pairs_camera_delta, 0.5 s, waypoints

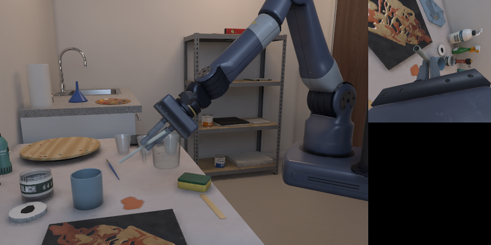R -90 51 704, -72 68 -11, -66 -73 -19, 7. Camera 390, -1 -98 -20

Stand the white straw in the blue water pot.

position x=-79 y=-52 z=+36 rotation rx=-29.4 ry=+11.1 rz=-6.5 grip=-2
